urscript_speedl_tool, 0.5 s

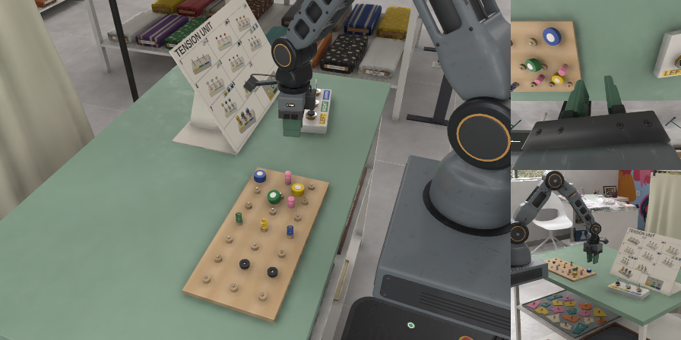R 62 583 866, 0 100 0, 19 0 98, 29. Base. Camera 701, -3 63 77, 100 4 0

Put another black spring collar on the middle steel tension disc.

speedl(in_tool([0.031, -0.226, 0.009, 0.00, 0.00, 0.00]), a=5)
rq_move(177)
set_base([0.000, 0.000, 0.000])
